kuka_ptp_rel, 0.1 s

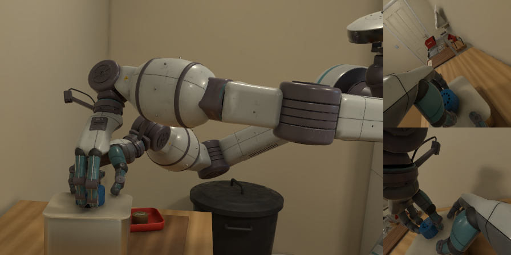R joints 78 36 -42 101 -140 50 -91, 888 -54 181, 29 81 -51, 94 -33 2, 45, tips 25 13 153, 23 103 155, 9 54 91. L joints 124 8 -92 60 62 -109 115, 912 11 196, 0 0 -100, -37 -93 0, 64, tips 22 -16 154, 29 -99 155, 6 -100 154. Torso joints 417. Camera 1111 974 528, -40 -90 -19, -92 39 6

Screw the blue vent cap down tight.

R: GRIP(47.6)
L: GRIP(60.7)
L: SET_thumb({thumb_x 0.2, thumb_y -2.2, thumb_z 0.0})
L: SET_index({index_x 0.0, index_y 2.0, index_z 0.0})
L: SET_middle({middle_x 0.0, middle_y 2.1, middle_z 0.0})
